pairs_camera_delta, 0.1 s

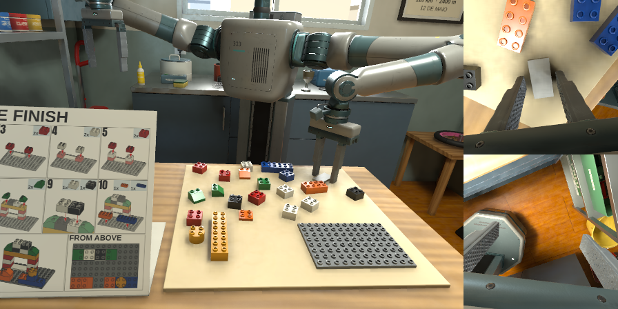R -408 -292 953, -5 92 39, -90 -22 39, 128. L 273 60 853, -5 92 39, -67 -32 67, 47. Base. Camera 399, 5 -92 -39

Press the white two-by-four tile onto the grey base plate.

R: position x=+0 y=+0 z=+0 | L: position x=+0 y=+0 z=+0 grip=-29 | base forward=+0 left=+0 turn_left=+0.0
